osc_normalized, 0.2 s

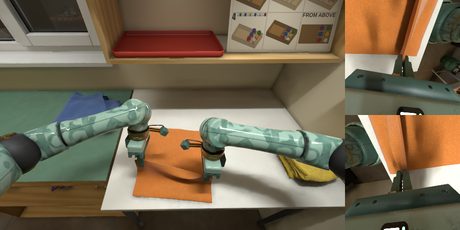R 366 -121 824, -21 0 -98, 98 -8 -21, 4. L 412 115 839, -32 2 -95, -94 7 32, 4. Base. Head 0 46. Camera 152 0 1360, 70 0 -72, 0 -100 0

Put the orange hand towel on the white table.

[0.040, -0.005, -0.051, 0.000, 0.008, 0.001, 1.00, 0.052, 0.000, -0.073, 0.001, 0.045, -0.001, 0.89, 0.000, 0.000, 0.000, 0.000, 0.000]
